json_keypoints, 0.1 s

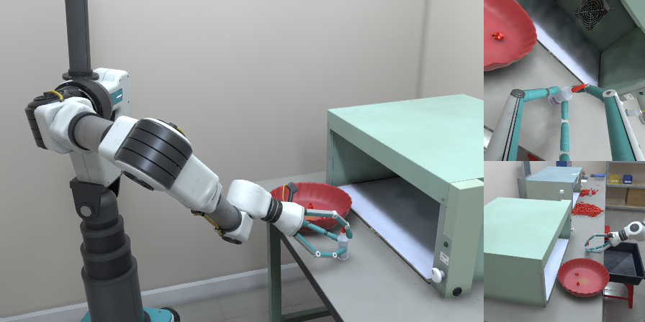R 681 -40 49, 77 35 -53, 52 -83 21, 27, tips 0 -18 199, 18 11 199, -17 11 199. Camera 676 -1101 685, -21 91 -37, 98 21 -4
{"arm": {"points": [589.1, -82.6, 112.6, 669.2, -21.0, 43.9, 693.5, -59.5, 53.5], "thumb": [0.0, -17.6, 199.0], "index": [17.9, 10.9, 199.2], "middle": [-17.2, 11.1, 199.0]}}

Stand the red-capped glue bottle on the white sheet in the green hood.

{"arm": {"points": [590.1, -82.5, 120.8, 674.2, -27.1, 53.7, 690.5, -53.0, 60.1], "thumb": [0.0, -8.9, 196.8], "index": [7.4, 4.6, 195.6], "middle": [-8.5, 4.3, 195.8]}}
